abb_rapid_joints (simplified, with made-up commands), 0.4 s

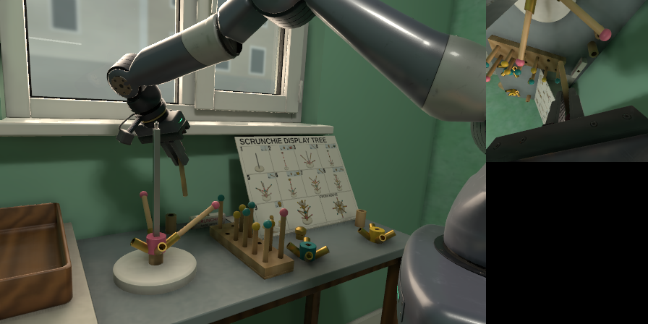R joints -3 65 42 -36 83 92, 672 -96 223, -9 -59 -81, 98 10 -18, 11. Torso joints 528. Camera 178 499 357, 47 -87 -17, -87 -48 5
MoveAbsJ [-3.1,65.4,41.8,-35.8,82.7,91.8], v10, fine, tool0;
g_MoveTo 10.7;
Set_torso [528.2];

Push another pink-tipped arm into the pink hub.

MoveAbsJ [-8.4,68.4,36.3,-39.0,83.2,60.2], v200, fine, tool0;
g_MoveTo 0.0;
